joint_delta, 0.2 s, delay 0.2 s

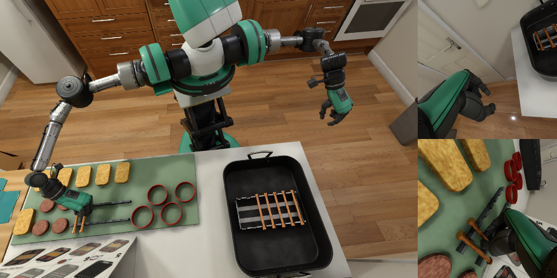R joints 78 96 -86 68 133 -63 -127, 405 -652 33, 40 -30 -87, 27 94 -20, 0, tips 15 36 124, 16 57 126, 6 44 68, -10 40 60, -21 39 54. L joints 47 82 -19 122 69 -84 44, 466 350 202, 0 0 -100, -98 -18 0, 10, tips 15 -29 124, 15 -64 125, 7 -44 74, -10 -40 66, -21 -39 59. Torso joints 243. Base. Camera 731 -235 846, -48 17 -86, 37 93 -2

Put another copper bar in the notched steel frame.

R509514529531470484540500t501507498i501493497m500500497r500500499l500501498 L499501500500501501500501t500500500i500501500m500500500r500500500l500500500 B500500500
